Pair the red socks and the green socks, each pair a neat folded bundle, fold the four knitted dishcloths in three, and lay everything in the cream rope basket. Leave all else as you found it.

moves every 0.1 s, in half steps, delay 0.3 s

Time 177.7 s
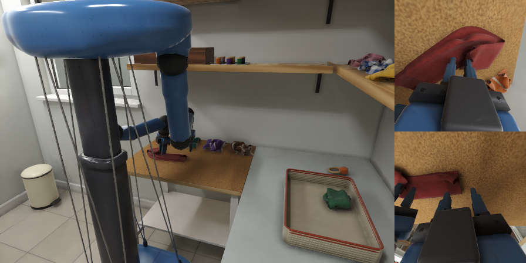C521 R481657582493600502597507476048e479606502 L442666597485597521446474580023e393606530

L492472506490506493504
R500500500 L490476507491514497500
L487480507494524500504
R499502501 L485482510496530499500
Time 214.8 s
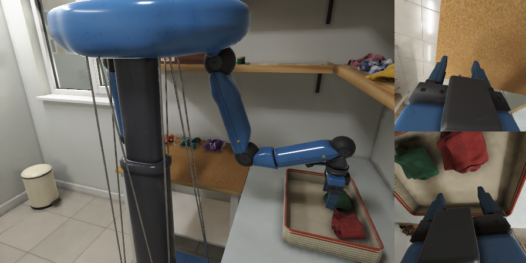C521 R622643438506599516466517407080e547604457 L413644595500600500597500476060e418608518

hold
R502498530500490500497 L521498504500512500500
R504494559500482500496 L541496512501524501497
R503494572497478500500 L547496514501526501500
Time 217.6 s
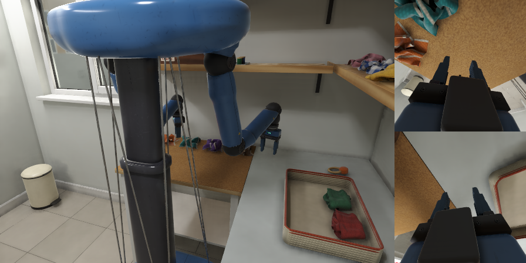C521 R592640537499600502584502445057e538606483 L468642607498600505519505402047e434602534

R466500553500466500500 L536502506500514500500
R467500552501466501500 L534500505500514500500
R469502550501464501497 L534500505500514500497
R470502549500464500500 L534502505501514499500
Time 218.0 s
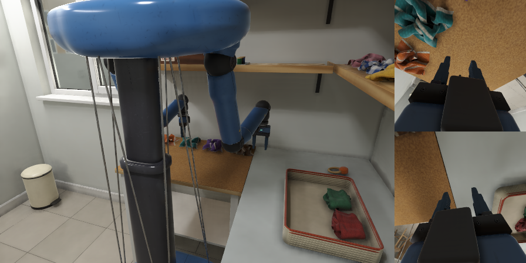C521 R585641549500600500595500467053e537605489 L476642608499600504510505401047e438600538

R470500549500466500500 L533502503499512499500
R470502549501466501500 L533502503499512499500
R470502549501464501497 L533502506500514500495
R470502546500464500500 L533502503500514500500
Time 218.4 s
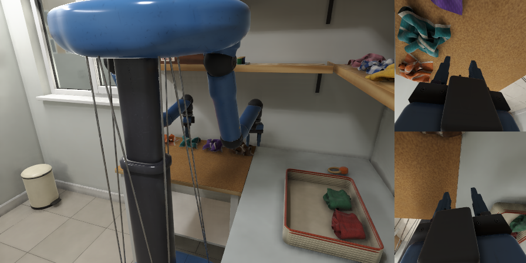C521 R577642562500600499600500497050e537603495 L484643609499600504499504400047e442598540

R471500545500466500500 L533502503500514500500
R471502542500466500500 L530504503500514500500
R471502542501466501497 L530502503500514500500
R473502540503466500500 L531502502499512499500
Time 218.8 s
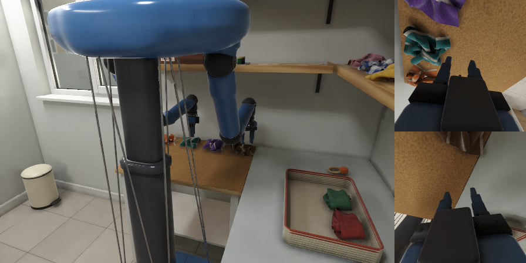C521 R571642571500600500598500521047e537600502 L491643611500600504489504401042e446595543

R473502537501464499500 L530504503500512497497
R473502537500464500500 L528504502500514500500
R474502536500466500497 L528504502500514500496
R474502533500466500500 L528504502500514500500
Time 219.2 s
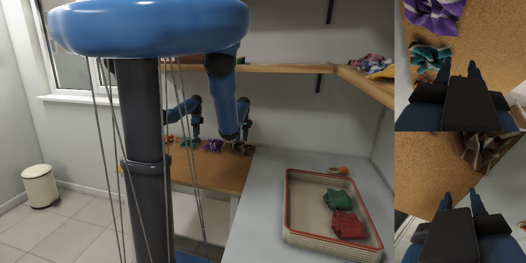C521 R565643582500600500587500549044e536598508 L498644612500600503478503402042e450592545

R475502532501464501500 L524504501500512500500
R474502530501464501500 L516500501
R475504526500466500497 L504500498500502500500
R477502525501466499500
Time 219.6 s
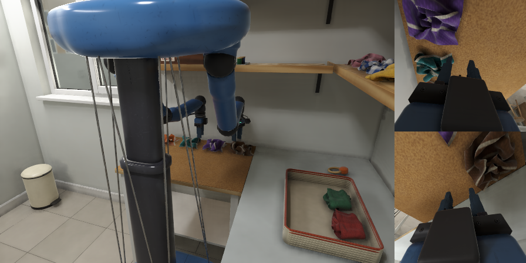C521 R559644590500600499570500571041e535595514 L505645612500600503468503405038e454589547

R478502520500468500500
R486502512500480500500
hold
hold
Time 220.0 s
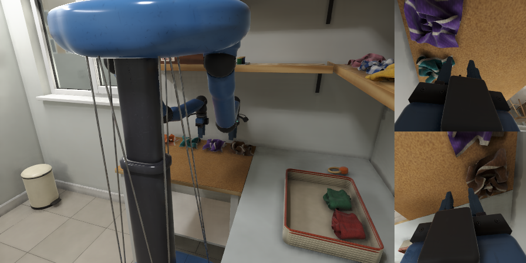C521 R553644596500600500549500587038e534592518 L506646612500600503466503406038e455588548

R500498500
hold
hold
hold
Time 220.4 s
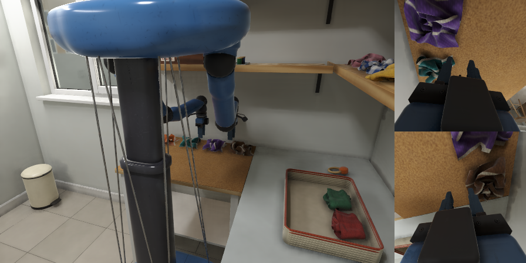C521 R552645597500600500544500590038e533591519 L506646612501600503466503406038e455589548

R497498500 L497498500
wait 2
L500500500
hold
R500506500 L500504500
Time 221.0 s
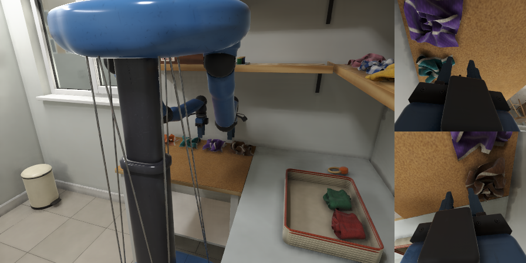C521 R552644597500600500544500590038e533591519 L505645612501600503466503406038e455589548

R500518500e501518499 L500518500e499520499
R501532499e500538500 L500534500e499538499
R501540499e501546499 L500540500e499546499
R500538500e500540500 L500536500e499540499
R499526501e500526500 L500526500e499528499
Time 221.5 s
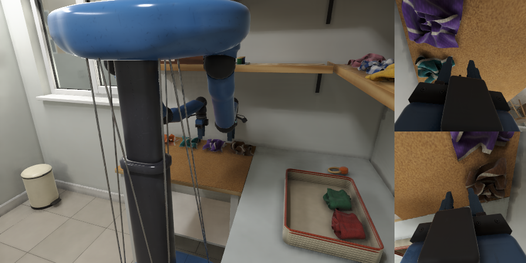C521 R552647597500600500544500590038e533593519 L505649612501600503466503406038e455590548

hold
hold
hold
hold
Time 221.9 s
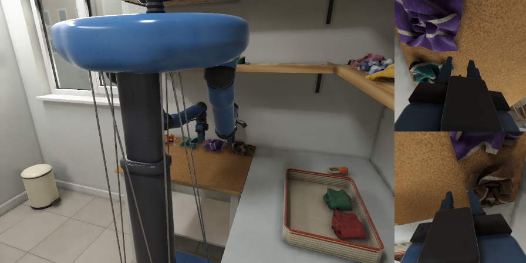C521 R552655597500600500544500590038e533601519 L505656612501600503466503406038e455599548

hold
R478520518501494501500 L507518507499494499500
R456538532501488501500 L513534515499488499500
R449542537501486501500 L513538518500484497500
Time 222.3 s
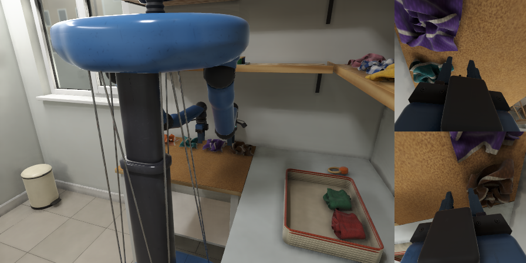C521 R552654597500600500544500590038e533601519 L505655612501600503466503406038e455599548

R456536535501486501500 L510534515500484497500
R463532528504486501500 L509530514499484499500
R471530522504486501500 L509528511499484499500
R478528515501486501500 L507526507500484497500
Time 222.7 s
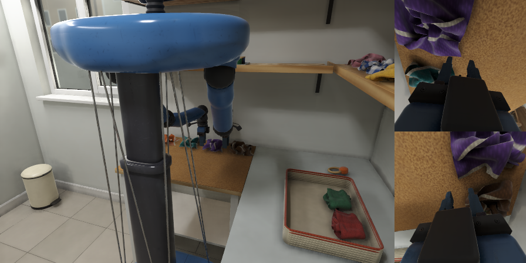C521 R543662603499600500536500593038e531599524 L508662615502600502475503403038e457595551

R486522509501488501500 L504522504500486497500
R493522504503492500500 L501520501499492499500
R499520501 L500520500
R500516500 L499516499
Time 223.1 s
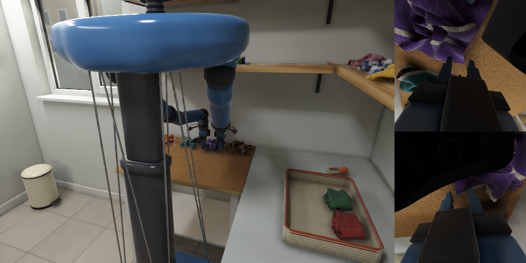C521 R537669608498600502526499597038e528595529 L510669617503600501487502401038e460591555

R500510500501500501495 L500510500501500499495
R500504500
R500504500500500500490 L499504501500500500490
R500504503 L500504503
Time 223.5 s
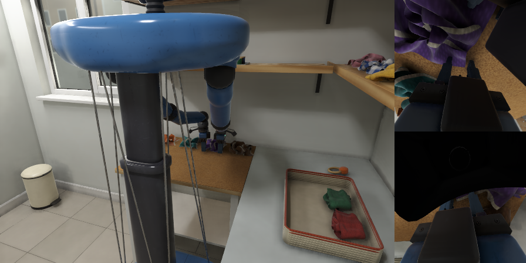C521 R537673608498600503524498597038e528593530 L510673617503600501489501401038e461588557

R500502503500500500494 L500504503500500500494
R500502503 L500504503
R500504503500500500495 L499504501501500501496
R502504504 L499504501
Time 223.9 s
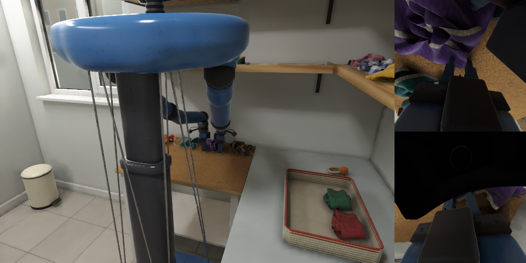C521 R537673609498600503524497597023e528593530 L510673618503600502489502401023e461587558

R501504501500500500495 L499504501500500500494
R501504501 L500504503500500500500
R500502503503500500494 L499504501500500500494
R500502503503500500494 L499504501503500500494
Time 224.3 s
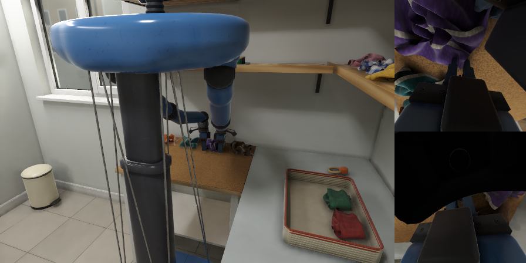C521 R537673610498600504524497597012e528592531 L510673618503600503489503401012e461587558

R501504501 L499504501
hold
hold
R501502501
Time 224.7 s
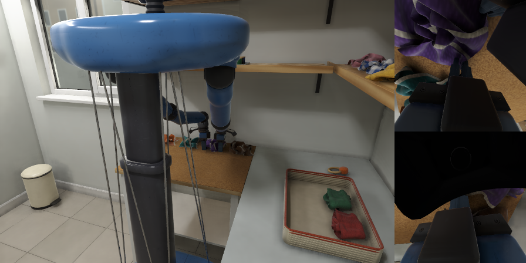C521 R537673610498600506524495597004e528593530 L510673619503600505490505401009e461588557

L499502501
R500500500 L499500501
R500496500 L500498500
R500496500501500499500
R500498500
L499498499
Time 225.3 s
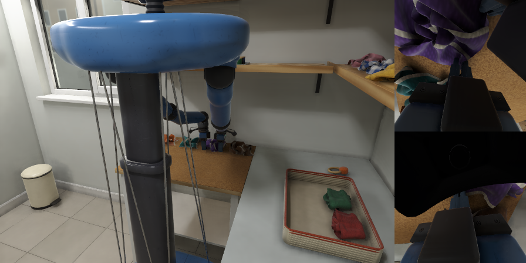C521 R537673610498600505524495597003e528593530 L510673619503600505490505401009e461588557

hold
hold
R501494499 L499494499
R501488496 L497488497
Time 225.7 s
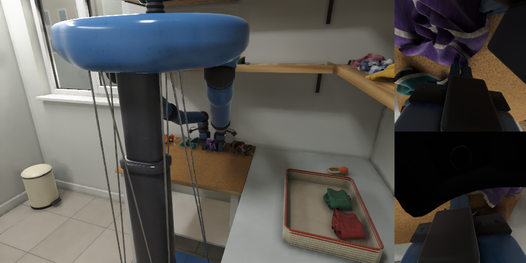C521 R537672610499600506523494597003e528594530 L510672619503600504490505401009e461588557

R503486494 L496486499
R503486494 L494486497
R503486497 L496486496
R501486496 L496486496
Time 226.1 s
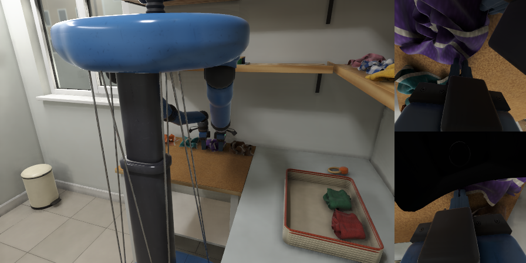C521 R537671610499600506523494597003e528594529 L510671619503600505489505401009e460590556

R501486496 L494486497
R503488497 L496488499
R503492497 L499492499
hold
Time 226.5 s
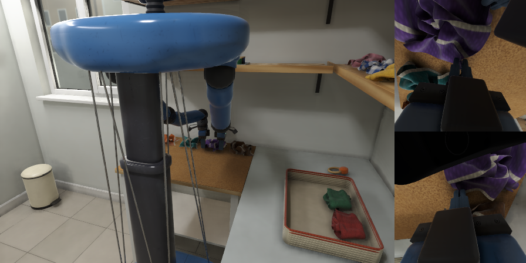C521 R538668609499600506523494597003e528596527 L509668618503600505489505401009e458592554

hold
hold
R500482497503502500500 L498484496504502498500
R500468494507504498500 L497468492508506500500
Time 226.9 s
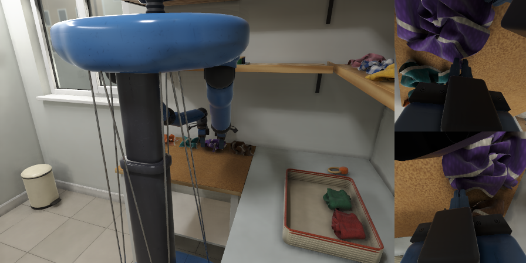C521 R538666608499600506523494597003e528597526 L508666618503600505489505401009e458593553

R498464490508504497500 L496464490508508500500
R500462489507502496500 L497462492508508500500
R501464490506502497500 L498462490507506501500
R501464490506502497500 L498464493507506501500
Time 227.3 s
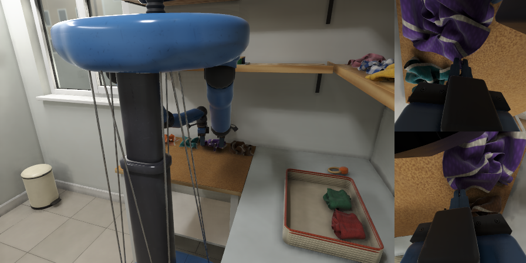C521 R538662608500600509525491596003e528599524 L508662617504600508487509401009e456596551

R503464491507502496500 L496466493508508500500
R501464490508504497500 L497462492508508500500
R503462489508504497500 L496462490507508501500
R502460486507502496500 L496460490508506500500
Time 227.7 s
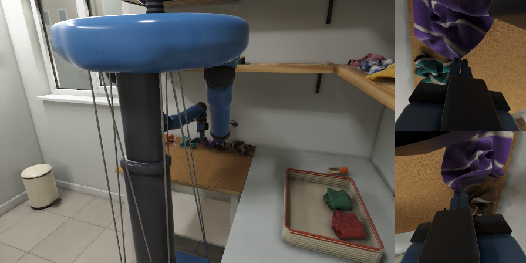C521 R539654605503599515526485595003e527603518 L507654616504599514481515403009e454600546

R503460489508502497500 L496460490510506498500
R504462487511502497500 L494460492511506497500
R505460486513502495500 L491460492513504495500
R505458483513502495500 L488460492513504495500
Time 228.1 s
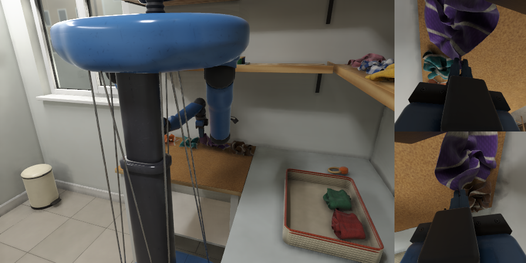C521 R539645603506598521528478594003e526606514 L506645613506598521476522405009e452603542

R507458481513502495500 L486458492513504498500
R507458481513504495500 L486458492513504498500
R507458481511504497500 L486458492513504495500
R507458481511502497500 L486458492513504495500
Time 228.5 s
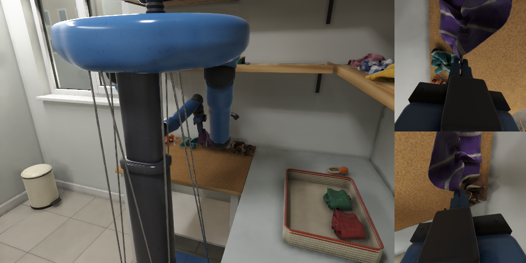C521 R540637600509595529529470591003e525609509 L504637612509595529474530408009e449607538

R507458484513502495500 L484458493513504495500
R507460484513502495500 L487458493513504495500
R505460486513502495500 L489462495513504498500
R505460486513502495500 L489462495513504498500
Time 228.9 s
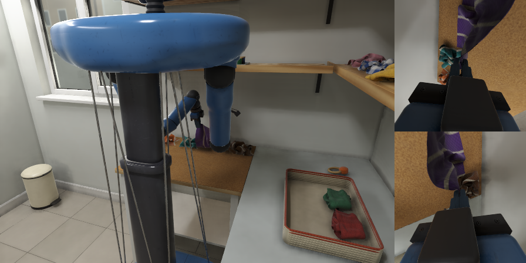C521 R542626595513591539530459586003e525611504 L501627610514591539472541413009e446609534

R504464487511502497500 L491462495511502497500
R504464490510500496500 L491464495510502496500
R503464491510500496500 L491464495510500496500
R503466491511500497500 L491466495511500497500
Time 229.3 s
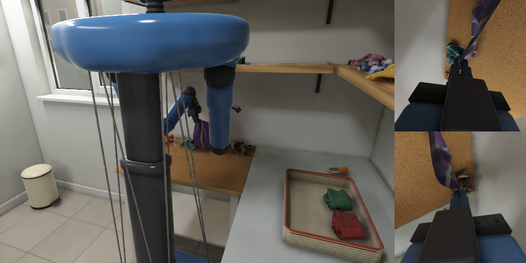C521 R543618592516586547529450581003e525613500 L498618609517586547471550419009e444611531

R503466491511500497500 L494466494511500497500
R503466491510500496500 L494466494510500496500
R503466491510500496500 L494466494510500496500
R501466493510500496500 L494468494508500497500
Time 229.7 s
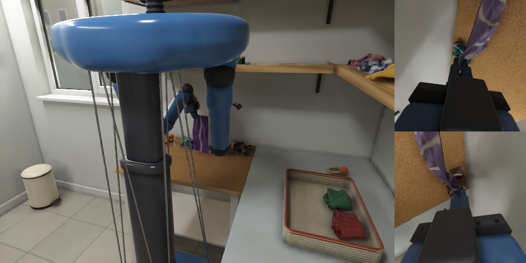C521 R544611590518582553528443578003e524613498 L496611608520582553472557423009e443612530

R501468496510500496500 L496468496510500498500
R501472496508500497500 L494470497511500497500
R500482497506500500500 L496482499
R500494497503500500500
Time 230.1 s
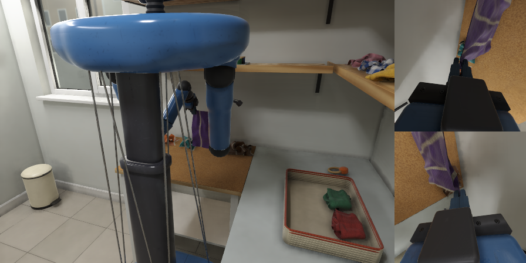C521 R544603589521577560526437573003e524614497 L495603606522578559473563427009e442612529

R500498500
hold
hold
hold
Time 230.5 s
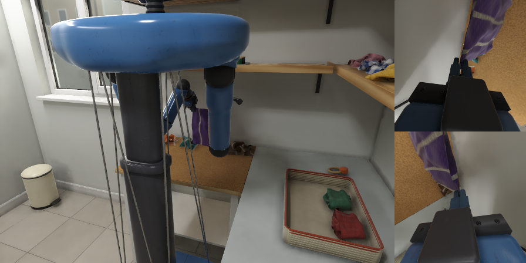C521 R544599588522574563525433570003e524614497 L494599606523574563474567430009e442612528

hold
hold
hold
hold
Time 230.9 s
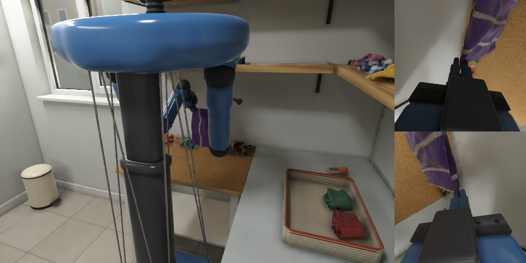C521 R544599588522574563525433570003e524614497 L494599606523574563474567430009e442612528

hold
hold
hold
hold
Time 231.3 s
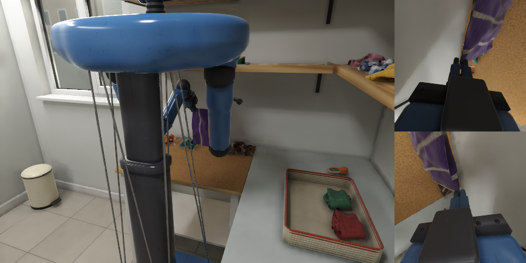C521 R544599588522574563525433570003e524614497 L494599606523574563474567430009e442612528

hold
hold
hold
hold
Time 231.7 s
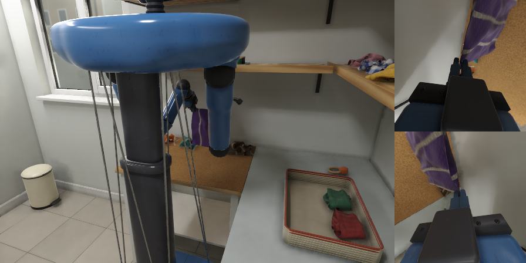C521 R544599588522574563525433570003e524614497 L494599606523574563474567430009e442612528

R501510496499500501500 L496510496497500500500
R504522490496500502500 L493522493
R502526486496500502500 L490524490496500502500
R501524484496500502500 L488524489496500502500
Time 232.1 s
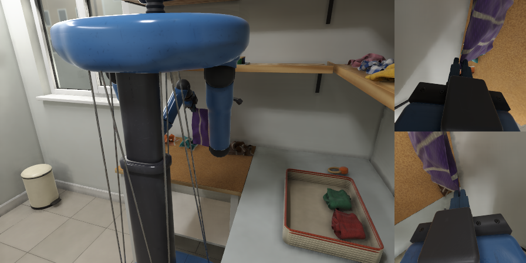C521 R544600588522574563525433570003e524614497 L494600606523575563474567430009e442612528

R501524484 L490524488496500502500
R500524483496500502500 L490524488496500502500
R497524483496500502500 L491524486496500502500
R495526482496500502500 L491524483496500502500
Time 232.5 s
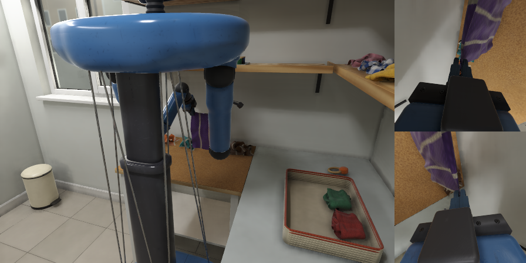C521 R545605585521577561526436572003e524615493 L492605604522577560474564428009e439614526

R495524479494500500500 L491524480494500503500
R495524476493502502500 L490524479494500503500
R494524475493502502500 L488524478494500503500
R492524473493500502500 L488526475493500502500
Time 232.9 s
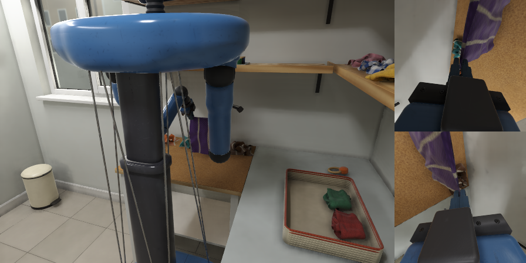C521 R544611581520579558527439574003e523616488 L490611601522579557473561426009e436615522

R491526472493500502500 L489524473493500502500
R489524471494500503500 L489524471494498503500
R489524471494500503500 L489524471494498503500
R491526472493500502500 L489526471493500504500
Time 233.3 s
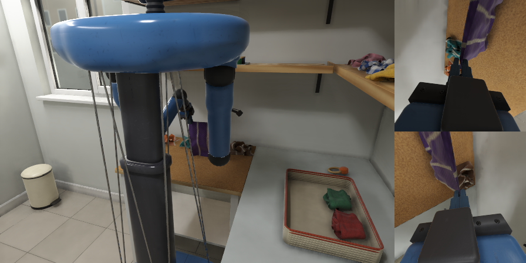C521 R542616576519582554528443577003e522618482 L488617595521582553472557423009e433617518

R491526472493500502500 L489526473492500503500
R491526472493500502500 L489526473493500502500
R491524475493500502500 L489524473494500503500
R491526475493500502500 L489526473494500503500
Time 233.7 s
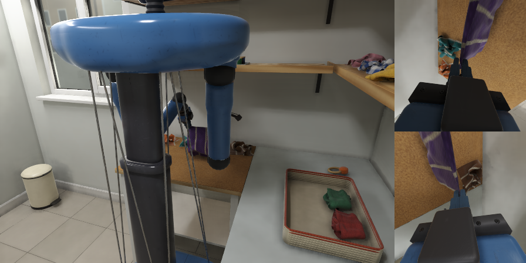C521 R540622569517585550529447580003e521618476 L486622589518585550471553420009e429618514

R491526472494500503500 L489526473493500502500
R491526472493500504500 L489526473493500502500
R492526473493502502500 L489526473494500503500
R492524476493500502500 L491524475494500503500
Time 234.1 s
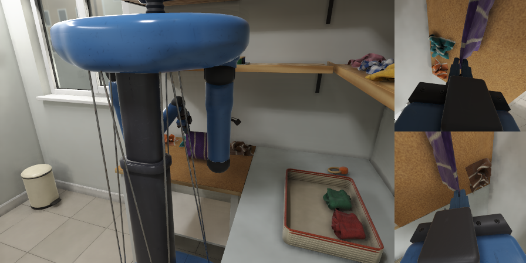C521 R538628564516587546529452582003e521619470 L484628583517587545470549418009e425618510

R495514485 L494514486496500502500
hold
R500500500
hold
